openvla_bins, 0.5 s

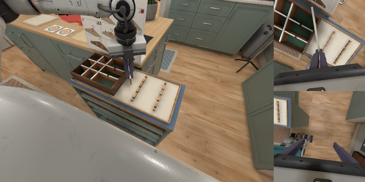R 448 92 105, 0 59 81, 90 35 -25, 128. L -33 -73 474, 1 59 81, 98 -15 10, 5. Base. Head 26 54. Camera 459, 0 -59 -81

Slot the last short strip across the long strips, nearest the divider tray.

128 128 128 128 128 128 255 66 121 134 128 170 187 1 128 128 128 128 128
